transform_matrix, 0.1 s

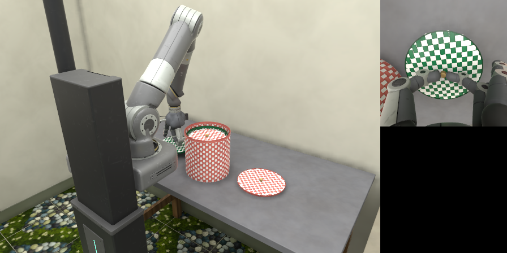R 463 212 46, 0 0 -100, 50 87 0, 10, tips 0 -19 158, 30 114 166, 0 15 159, -30 115 165. Base. Camera -487 -698 718, 69 60 -41, 64 -77 -3
matrix: -0.866 0.500 0.003 0.463 0.500 0.866 -0.001 0.212 -0.003 0.000 -1.000 0.046; gripper: 0.010; thumb: 0.000 -0.019 0.158; index: 0.030 0.114 0.166; middle: 0.000 0.015 0.159; ring: -0.030 0.115 0.165
base: 0.000 0.000 0.000

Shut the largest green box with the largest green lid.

matrix: -0.866 0.501 -0.001 0.462 0.501 0.866 -0.002 0.205 0.000 -0.002 -1.000 0.090; gripper: 0.008; thumb: 0.000 -0.018 0.157; index: 0.030 0.115 0.165; middle: 0.000 0.014 0.159
base: 0.000 0.000 -0.001
